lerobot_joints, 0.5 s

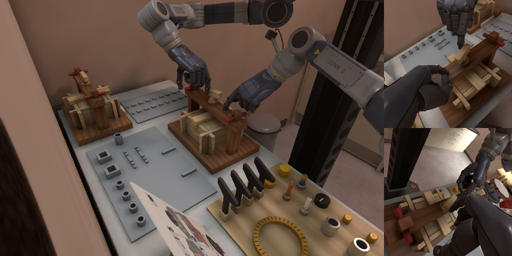R joints 46 84 -79 79 119 -99 -86, 438 -179 198, 0 0 -100, -57 82 0, 50, tips 15 3 124, 14 93 125, 7 43 74, -10 40 66, -22 39 59. L joints 24 74 -86 125 52 -82 92, 333 -44 170, -22 -31 -92, -96 24 15, 0, tips 32 -78 95, 29 -110 121, 5 -40 64, -10 -37 59, -22 -38 55. Torso joints 589. Base. Camera 808 403 549, -43 -68 -59, -85 53 0
{"right_j1.pos": 46.0, "right_j2.pos": 83.5, "right_j3.pos": -78.6, "right_j4.pos": 79.3, "right_j5.pos": 119.0, "right_j6.pos": -99.4, "right_j7.pos": -86.1, "right_grip.pos": 52, "right_thumb_x.pos": 14.7, "right_thumb_y.pos": 2.9, "right_thumb_z.pos": 124.1, "right_index_x.pos": 13.9, "right_index_y.pos": 92.8, "right_index_z.pos": 124.8, "right_middle_x.pos": 6.5, "right_middle_y.pos": 43.3, "right_middle_z.pos": 74.3, "right_ring_x.pos": -9.8, "right_ring_y.pos": 40.4, "right_ring_z.pos": 66.0, "right_little_x.pos": -21.6, "right_little_y.pos": 38.7, "right_little_z.pos": 59.1, "left_j1.pos": 24.4, "left_j2.pos": 74.3, "left_j3.pos": -85.9, "left_j4.pos": 124.9, "left_j5.pos": 51.8, "left_j6.pos": -81.7, "left_j7.pos": 92.0, "left_grip.pos": 0, "left_thumb_x.pos": 32.4, "left_thumb_y.pos": -78.3, "left_thumb_z.pos": 94.7, "left_index_x.pos": 29.2, "left_index_y.pos": -109.8, "left_index_z.pos": 121.5, "left_middle_x.pos": 5.2, "left_middle_y.pos": -40.2, "left_middle_z.pos": 63.7, "left_ring_x.pos": -9.5, "left_ring_y.pos": -37.4, "left_ring_z.pos": 58.6, "left_little_x.pos": -21.8, "left_little_y.pos": -37.8, "left_little_z.pos": 54.7, "t1.pos": 588.9, "forward.pos": 0.0, "left.pos": 0.0, "turn_left.pos": 0.0}

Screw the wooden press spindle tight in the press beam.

{"right_j1.pos": 50.5, "right_j2.pos": 82.0, "right_j3.pos": -79.0, "right_j4.pos": 90.6, "right_j5.pos": 119.2, "right_j6.pos": -96.4, "right_j7.pos": -80.3, "right_grip.pos": 50, "right_thumb_x.pos": 14.9, "right_thumb_y.pos": 3.8, "right_thumb_z.pos": 124.1, "right_index_x.pos": 14.5, "right_index_y.pos": 89.0, "right_index_z.pos": 125.6, "right_middle_x.pos": 6.6, "right_middle_y.pos": 43.3, "right_middle_z.pos": 74.4, "right_ring_x.pos": -9.8, "right_ring_y.pos": 40.4, "right_ring_z.pos": 66.2, "right_little_x.pos": -21.3, "right_little_y.pos": 38.8, "right_little_z.pos": 59.1, "left_j1.pos": 24.3, "left_j2.pos": 74.2, "left_j3.pos": -86.0, "left_j4.pos": 124.0, "left_j5.pos": 53.1, "left_j6.pos": -81.9, "left_j7.pos": 91.4, "left_grip.pos": 0, "left_thumb_x.pos": 33.1, "left_thumb_y.pos": -77.9, "left_thumb_z.pos": 94.5, "left_index_x.pos": 26.2, "left_index_y.pos": -105.7, "left_index_z.pos": 122.9, "left_middle_x.pos": 5.2, "left_middle_y.pos": -40.2, "left_middle_z.pos": 63.4, "left_ring_x.pos": -9.5, "left_ring_y.pos": -37.5, "left_ring_z.pos": 58.4, "left_little_x.pos": -21.6, "left_little_y.pos": -37.8, "left_little_z.pos": 54.7, "t1.pos": 588.5, "forward.pos": 0.1, "left.pos": 0.1, "turn_left.pos": 0.0}
